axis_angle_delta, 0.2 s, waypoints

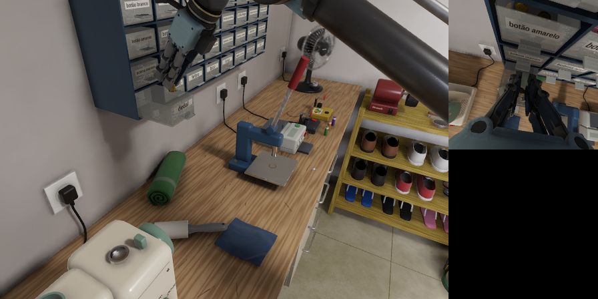R 718 552 444, 33 47 -82, 82 -57 0, 14. Camera 84 489 646, 84 -9 -54, -9 -100 2

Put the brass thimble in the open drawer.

position: 0.2 0.3 -2.3; rotation: -0.73 -0.62 -0.29 0.1; gripper: 1.1
